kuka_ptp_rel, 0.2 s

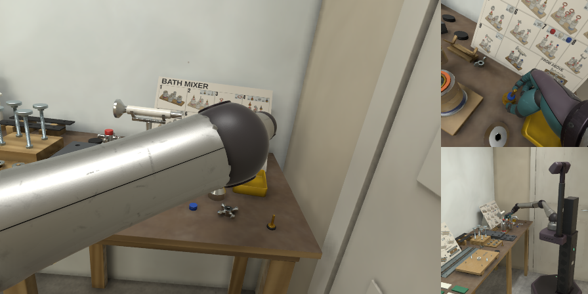R joints 39 77 60 46 -22 53 -35, 747 -94 39, -10 29 -95, 91 42 3, 19, tips 15 23 125, 15 71 126, 7 43 72, -10 40 62, -21 39 57. Torso joints 604. Base. Camera 35 -284 407, 90 23 -36, 29 -95 12

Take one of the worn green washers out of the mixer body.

PTP_REL {A1 -0.10, A2 -1.47, A3 0.17, A4 -0.25, A5 0.33, A6 1.23, A7 0.81}
GRIP(19.5)
SET_ring({ring_x 0.0, ring_y -0.2, ring_z 1.6})
